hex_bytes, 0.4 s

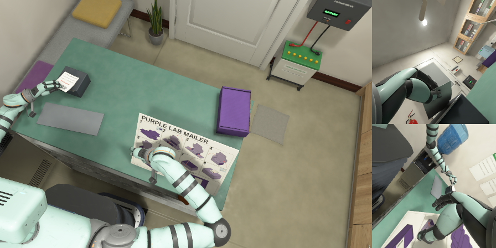R -97 1037 272, 3 100 10, -89 -2 46, 60, tips 13 3 104, 18 75 105, 3 75 105. L -511 1108 622, 75 49 45, -42 87 -25, 0, tips 13 -37 104, 17 -46 105, 3 -44 105. Base. Camera 2101, 7 92 38, 100 -8 0

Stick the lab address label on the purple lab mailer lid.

8008008008008008003F2800800800800800800800800800A3556A6458008B185BFFF800800800800800800800800800800800800
